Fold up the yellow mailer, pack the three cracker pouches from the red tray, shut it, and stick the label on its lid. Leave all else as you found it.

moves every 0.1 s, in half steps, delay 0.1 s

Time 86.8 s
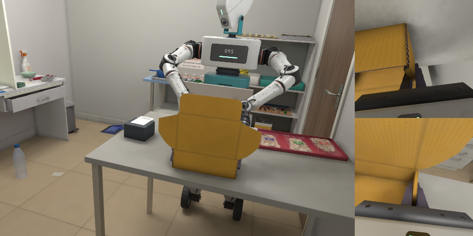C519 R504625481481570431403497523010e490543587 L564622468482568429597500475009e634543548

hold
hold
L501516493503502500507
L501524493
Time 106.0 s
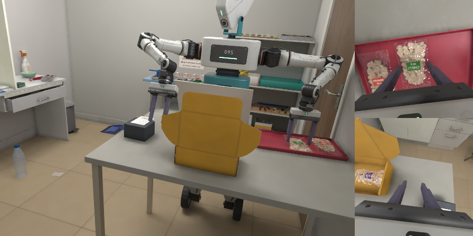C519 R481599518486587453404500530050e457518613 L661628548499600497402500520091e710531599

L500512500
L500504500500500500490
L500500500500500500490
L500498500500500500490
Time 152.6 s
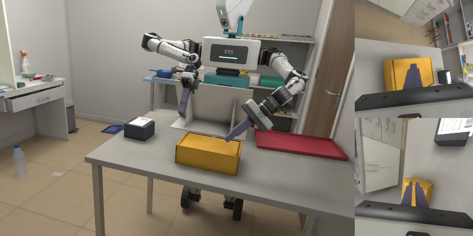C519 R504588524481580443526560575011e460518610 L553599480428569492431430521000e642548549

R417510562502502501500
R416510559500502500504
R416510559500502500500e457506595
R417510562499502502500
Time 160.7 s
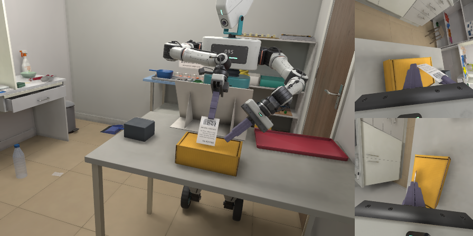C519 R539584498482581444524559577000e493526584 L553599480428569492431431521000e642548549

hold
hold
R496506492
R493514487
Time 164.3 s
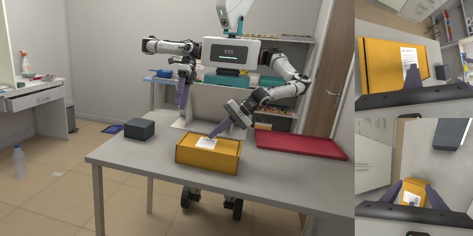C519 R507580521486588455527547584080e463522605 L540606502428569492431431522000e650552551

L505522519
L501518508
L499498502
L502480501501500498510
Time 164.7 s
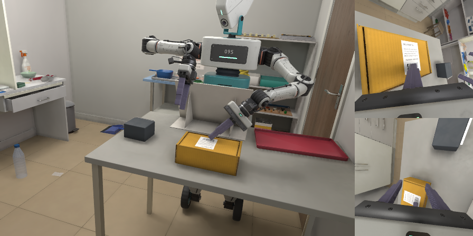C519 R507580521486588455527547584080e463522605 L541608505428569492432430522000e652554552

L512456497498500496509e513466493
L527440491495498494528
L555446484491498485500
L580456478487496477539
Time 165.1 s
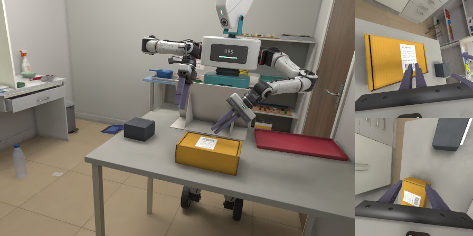C519 R507580521486588455527547584080e463522605 L547598503432573488427436523009e657545551

L591460477484496475500
L593462478485496473540
L591460477487496475539e538452509
L588460477486496476531e537454511
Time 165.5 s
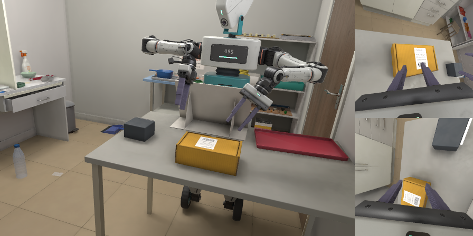C519 R507580521486588455527547584080e463522605 L568589498448582477416454527049e667535553

L573468481489498479500e530464510
L553480488492498484500
L526488492496498492500
hold
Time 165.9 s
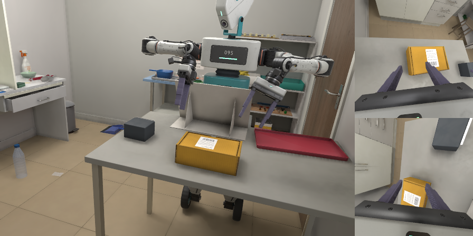C519 R507580521486588455527547584080e463523605 L579583495457585470411465528080e671530555

hold
hold
L500500500
hold
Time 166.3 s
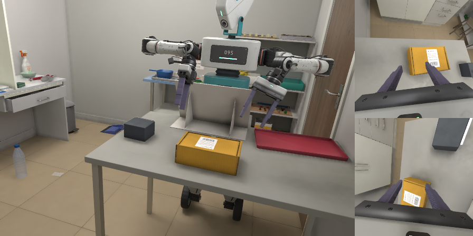C519 R507580521486588455527547584080e463523605 L580583495458586470410466528080e672530555

hold
hold
hold
hold
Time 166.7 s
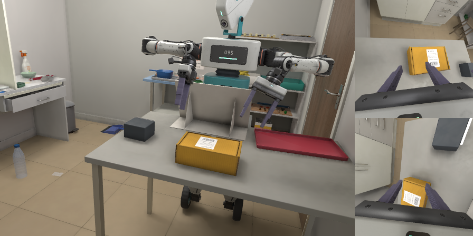C519 R507580521486588455527547584080e463523605 L580583495458586470410466528080e672530555

done
